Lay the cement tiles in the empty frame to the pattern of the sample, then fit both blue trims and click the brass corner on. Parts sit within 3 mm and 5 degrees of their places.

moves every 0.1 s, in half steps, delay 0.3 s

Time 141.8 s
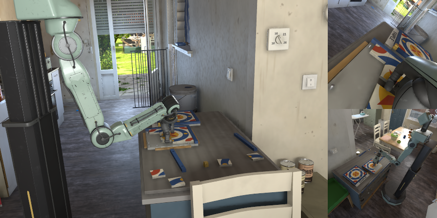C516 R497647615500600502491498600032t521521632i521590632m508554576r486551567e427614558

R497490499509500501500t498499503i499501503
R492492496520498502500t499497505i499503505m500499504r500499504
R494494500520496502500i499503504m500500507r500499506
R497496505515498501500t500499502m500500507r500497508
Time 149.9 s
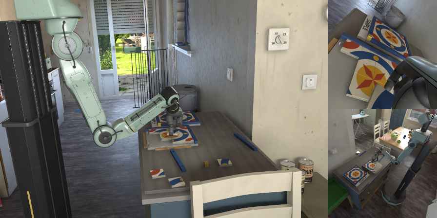C516 R503636614501600500516500599032t521522632i521591633m508554576r486552567e428614558

R454518527501484502500
R477514514501490502500
R491506505
hold
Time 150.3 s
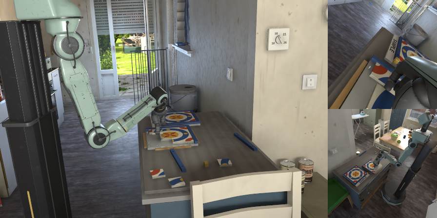C516 R484639625501600499493501600032t521522632i521591633m508554576r486552567e421615559

hold
R501516502504502501500
R501530502506502500500
R500530500504502501500
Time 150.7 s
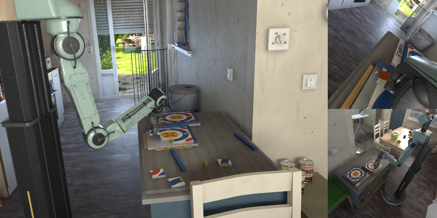C516 R481641627501600500489500599032t521522632i521591633m508554576r486552567e420615559

R500520500
R503510501
R506504500t501505499i501495499
R504498501t500502500i500498500
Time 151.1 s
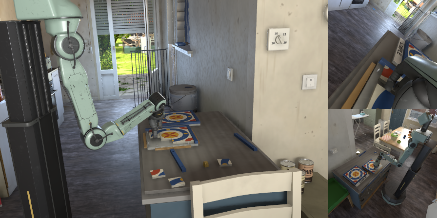C516 R481646627500600503490497599032t521522632i521591633m508554576r486552567e417616557

R502494499t500500501i500500501
R500492500t499499502i499501502
R500492500t498499502
R497490499511500501500t498499502i499501502
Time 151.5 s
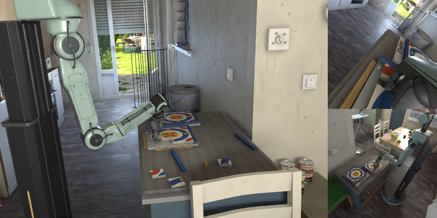C516 R482647627500600503490497599032t521521632i521591633m508554576r486552567e418616557

R495490497520498502500t499499503i499502504m500500501r500500501
R496492499520498502500m500499506r500498505
R496496506513500502500t501498503m500500507r500499506
R497500518t501498501m500500507r500499506
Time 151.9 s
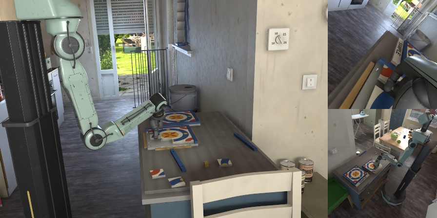C516 R481645628500600506490494599034t519520634i521593636m508554576r486552567e417616557

R498502528t499499501m500499506r500499506
R498500528t499500500
R497500524r500499502
R497500518t501500500
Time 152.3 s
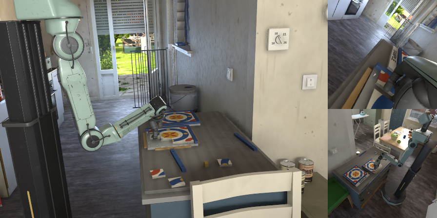C516 R481644629499599516490484598037t520518638i520594639m508554583r486550573e415616555

R499500509
R499500504
hold
hold
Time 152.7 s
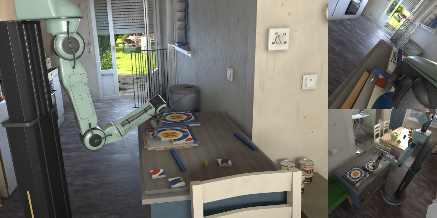C516 R480644635499599516490484598037t519517638i520594639m508552587r486549577e417616557

R499488498t501502500
R500476494
R502468487496506499500t500502499
R505468477489516499500t500500499m500500501r500500501
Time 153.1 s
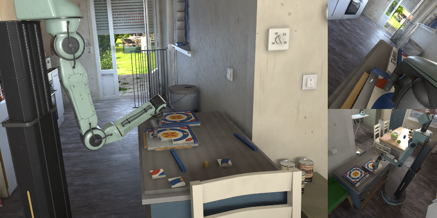C516 R480643635499599516490484598038t520516638i520594639m508552587r486549577e417616557

R508480460485530500500i500501500m500500502r500500502
R512492439485542500500t500499500
R515500424486554502500m500500502
R521500414486562502500r500500501
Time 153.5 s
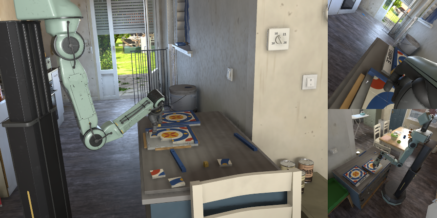C516 R481637631500599511498489599036t520518637i520594639m508552587r486549578e417616557

R521500407490566503500
R520500405496566501500
R522502405497566499500
R522500405497566499500
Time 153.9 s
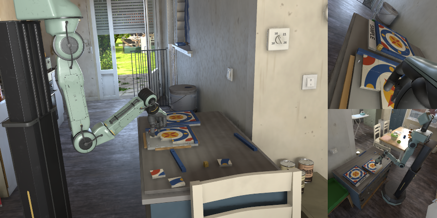C516 R485636613500600501540499592037t520518637i520595639m508552590r486549579e408617552

R520500405497564499500
R521502407497564499500
R523502407497566499500
R522500405498566501500
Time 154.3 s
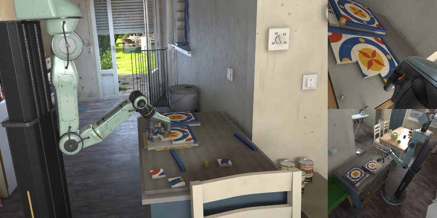C516 R489636592500600501579500561037t520518637i520595639m508552590r486549580e396616548

R520500405498566501500
R520502405497566499500
R522502405496566499500
R523500407496566501500
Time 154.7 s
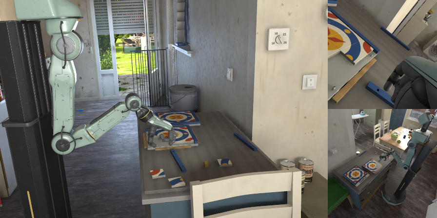C516 R494636572499600501599500517037t520518637i520595639m508552590r486549580e389615547

R523500407498566501500
R522502405498566501500
R522502405496566501500
R522500405496566501500
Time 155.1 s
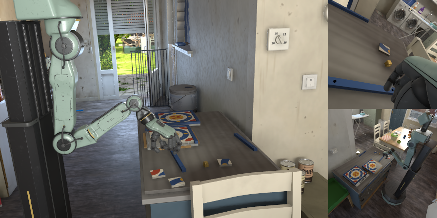C516 R498636551500600501595501467037t520518637i520595639m508552590r486549580e390616549

R523500407496566501500
R521502407498564501500
R519510416498558501500
R517520427496550501500
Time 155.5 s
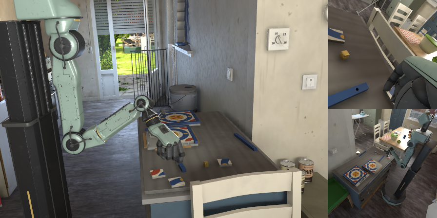C516 R503637531500600501567501426037t520518637i520595639m508552590r486549580e400617550

R513522450496536501500
R507518470498522501500
R504510486498510501500
R501502496
